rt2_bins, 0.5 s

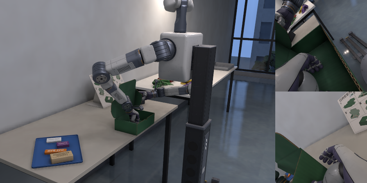R 397 -125 942, -1 98 -21, 100 2 1, 58, tips 15 10 124, 21 83 125, 4 82 125, -12 83 121, -27 85 109. L 327 18 797, 0 -1 -100, -10 100 -1, 60, tips 15 -6 124, 21 -81 125, 4 -81 125, -13 -84 121, -28 -85 109. Base. Camera -541 1512 1509, 48 -84 -26, -86 -50 3

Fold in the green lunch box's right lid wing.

0 129 148 128 128 128 128 97 128 128 128 128 128 128 128 128 128 128 128 128 128 128 128 128 128 128 128 128 128 136 128 129 128 128 128 128 128 128 128 128 128 128 128 128 128 128 128 128
